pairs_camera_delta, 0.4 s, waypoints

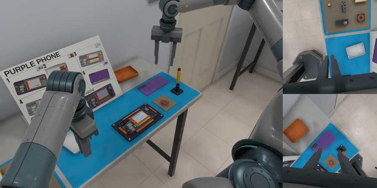R 107 -152 1005, -1 75 66, 98 14 -14, 61. L -174 177 663, 0 75 66, -70 -47 54, 9. Base. Camera 1545, 0 -75 -66

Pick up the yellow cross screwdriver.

R: position x=+52 y=-5 z=-29 rotation rx=-0.2 ry=-36.5 rz=-32.6 grip=-16 | L: position x=+0 y=+0 z=+0 grip=+1 | base forward=+0 left=+0 turn_left=+0.0
